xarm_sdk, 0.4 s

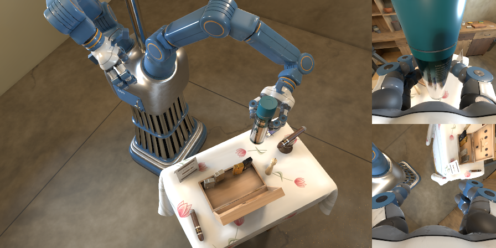R 317 269 1349, -22 38 -90, 71 70 12, 82, tips 0 -53 116, 15 51 118, -15 51 118. L 173 678 1199, 96 -8 -26, -8 -100 0, 45, tips 0 36 115, 15 -32 117, -16 -32 117. Camera 657 758 1932, -40 -33 -85, -54 84 -8
right.set_servo_cartesian([316.7, 269.1, 1349.1, 172.4, -24.9, 137.8])
right.set_gripper_position(605)
right.move_thumb(0.0, -52.7, 116.1)
right.move_index(15.3, 51.5, 117.6)
right.move_middle(-15.3, 51.5, 117.6)
left.set_servo_cartesian([173.4, 677.9, 1199.0, -179.1, -75.0, -5.4])
left.set_gripper_position(333)
left.move_thumb(0.0, 35.5, 115.2)
left.move_index(14.8, -31.9, 117.0)
left.move_middle(-15.6, -32.1, 117.1)

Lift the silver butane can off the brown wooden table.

right.set_servo_cartesian([299.0, 334.8, 1339.4, 173.9, -33.1, 124.1])
right.set_gripper_position(609)
right.move_thumb(0.0, -53.2, 116.2)
right.move_index(15.3, 52.0, 117.6)
right.move_middle(-15.3, 52.0, 117.6)
left.set_servo_cartesian([210.1, 584.3, 1187.4, -180.0, -75.1, -21.4])
left.set_gripper_position(224)
left.move_thumb(0.0, 16.7, 107.3)
left.move_index(15.3, -14.8, 110.2)
left.move_middle(-15.2, -14.3, 110.2)
